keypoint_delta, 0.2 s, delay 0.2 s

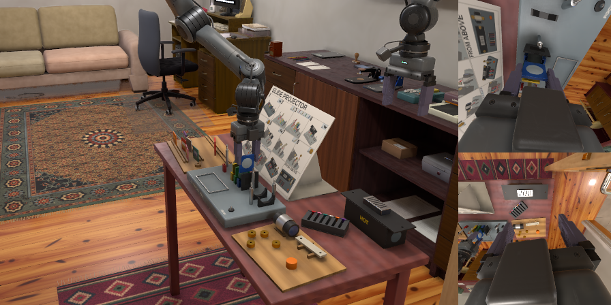R 435 332 1096, 0 100 0, 54 0 -84, 94. L 60 586 1342, 0 100 2, -92 0 -40, 49. Base. Camera 718, 0 39 92, 100 -1 0

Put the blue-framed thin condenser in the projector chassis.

R500500500 L499507499504500504496499499 B500500500
